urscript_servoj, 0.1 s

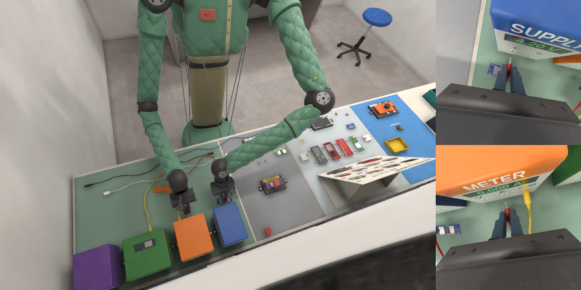R joints 17 18 -17 92 18 -77 9, 833 -247 876, 43 7 -90, 15 -99 -1, 10. L joints 69 16 -107 85 -138 66 -84, 807 -57 875, 43 6 -90, 15 -99 0, 10. Torso joints 930. Base. Camera 1081 -189 1949, -47 12 -87, 17 98 5
servoj([0.3011, 0.3091, -0.3047, 1.5975, 0.3192, -1.3369, 0.1585]) # right
rq_move(232) # right
servoj([1.2079, 0.2825, -1.8731, 1.4761, -2.4169, 1.1537, -1.4649]) # left
rq_move(231) # left
set_torso([0.930])
set_base([0.000, 0.000, 0.0000])

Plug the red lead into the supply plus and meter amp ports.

servoj([0.3117, 0.3052, -0.3065, 1.5834, 0.3191, -1.3344, 0.1561]) # right
rq_move(255) # right
servoj([1.2103, 0.2799, -1.8709, 1.4652, -2.4102, 1.1489, -1.4742]) # left
rq_move(255) # left
set_base([0.000, 0.000, 0.0004])
